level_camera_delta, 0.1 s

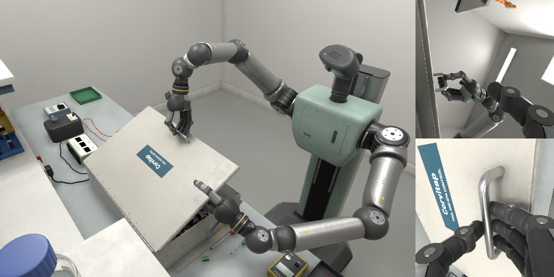R -121 583 888, -13 96 -25, 74 26 61, 5, tips 0 -8 144, 23 11 147, 0 14 148, -23 15 148. L -31 612 625, -74 -38 55, 3 -84 -54, 70, tips 0 12 145, 23 -75 146, 0 -75 146, -23 -76 146. Camera 874, 0 57 82, 100 1 0

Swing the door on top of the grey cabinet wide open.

R513472512497500503523t500482500i500514499m500509498r500511497 L500496500500500500499t500500500i500501500m500501501r500502501
